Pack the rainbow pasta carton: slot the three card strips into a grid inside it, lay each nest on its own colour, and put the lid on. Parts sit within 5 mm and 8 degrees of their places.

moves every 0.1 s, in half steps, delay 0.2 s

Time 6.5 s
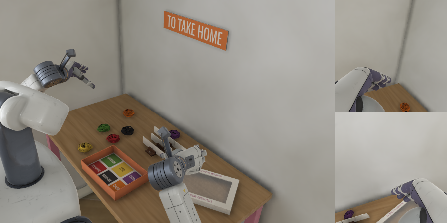C531 R516653444476552582595497530096t515488623i521606624m504606625r487607622l472604602e533691349 L424629532562563546543522413096t515512623i521394624m504394625r487393622l472396602e343661490

hold
R500496500 L500494500
R500482500e500482500 L500482500e500482500
R500464500e500464500 L500464500e500464500
R500448500e501450501 L500448500e500450500
R499442499e502446507 L499442499e500442503
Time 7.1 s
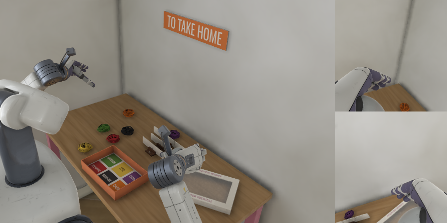C531 R516651445476552582595497530096t515488623i521606624m504606625r487607622l472604602e533690350 L424627532562564546543521413096t515512623i521394624m504394625r487393622l472396602e343659490

R500446500e502450504 L500446500e500446503
R501452501e501452501 L500452500e500452500
R501456501e501454499 L500456500e500456500
R500460500e498458496 L500462500e499462499
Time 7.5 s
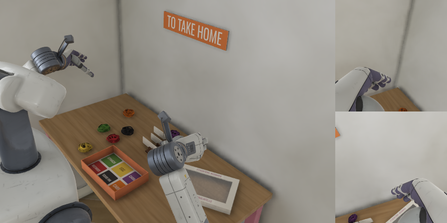C531 R516640444476552582595497530096t515488623i521606624m504606625r487607622l472604602e533679351 L424616532562564546543522413096t515512623i521394624m504394625r487393622l472396602e343649490

R499470499e495466490 L500472500e500472497
hold
R500500500
hold
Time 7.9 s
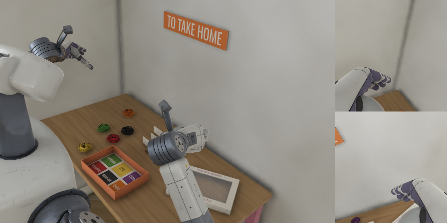C531 R516633444476552582595497530096t515488623i521606624m504606625r487607622l472604602e533671350 L424609532562564546544522413096t515512623i521394624m504394625r487393622l472396602e343641490

hold
hold
hold
B500505501
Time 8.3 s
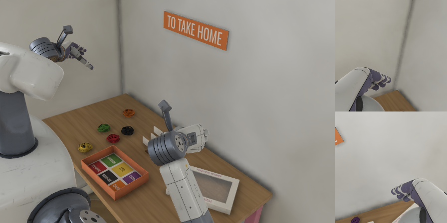C531 R516633445476552582595497530096t515488623i521606624m504606625r487607622l472604602e533670349 L424610532562564546543522413096t515512623i521394624m504394625r487393622l472396602e343641490

B500515503
B500528505
B499541507
B499552508
